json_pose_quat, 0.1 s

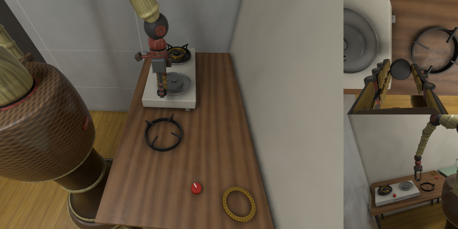R 509 161 972, 0 -2 -100, -7 -100 2, 44. Base. Camera 531 -429 1501, 2 64 -77, 100 -6 -3
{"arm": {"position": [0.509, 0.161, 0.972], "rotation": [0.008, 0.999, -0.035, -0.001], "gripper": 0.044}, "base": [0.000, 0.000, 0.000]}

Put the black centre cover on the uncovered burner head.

{"arm": {"position": [0.532, 0.212, 0.974], "rotation": [0.002, 1.000, -0.017, 0.000], "gripper": 0.034}}
